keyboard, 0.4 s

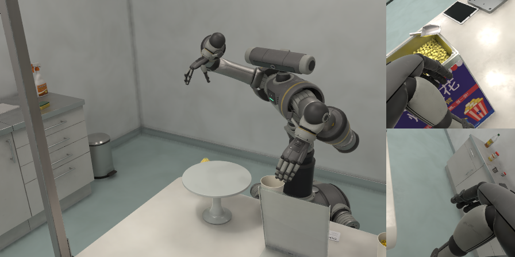R 6 457 1650, 0 100 0, -98 0 -21, 81, tips 13 -10 103, 18 89 104, 3 90 105, -11 90 102, -24 88 86. L 273 585 1042, -7 95 30, 66 -18 73, 70, tips 12 2 105, 18 -80 105, 3 -80 106, -11 -81 103, -23 -81 89. Camera 930, -1 38 92, 100 4 0

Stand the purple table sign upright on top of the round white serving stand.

L> d1 r8 s69 q1 l3
